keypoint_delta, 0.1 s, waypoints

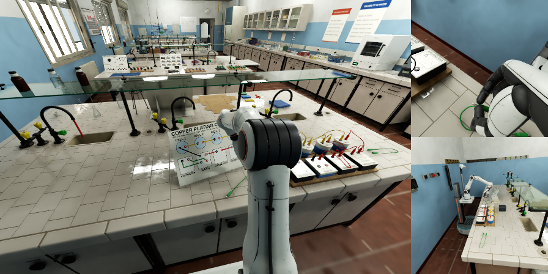R 259 585 561, 29 94 19, 49 3 -87, 0, tips 23 52 156, 26 78 158, 9 64 89, -14 61 80, -31 59 72. Base. Camera 1599, 0 59 81, 100 0 0

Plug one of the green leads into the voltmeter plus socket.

R571586526501499500499500498t502510495i502490494r500500500l500500500 B500500500
